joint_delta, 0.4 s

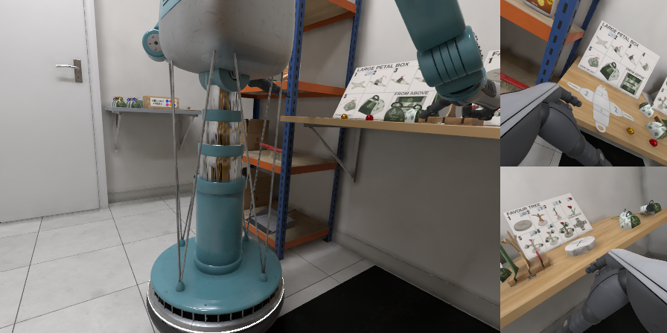R joints -42 48 7 81 25 28 96, 298 -503 801, 66 58 -48, 66 -75 1, 72, tips 15 -12 123, 16 105 124, 6 44 74. L joints -35 11 -15 128 19 -24 61, 305 75 872, 32 -85 -41, -89 -42 19, 72, tips 15 12 123, 16 -105 124, 6 -44 74. Torso joints 350. Base. Camera -379 -714 785, 56 80 -21, 83 -56 5

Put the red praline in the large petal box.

R480509510520532502479501t500500500i500500500m500500500 L491488508519515491473501t500500500i500500500m500500500 T479
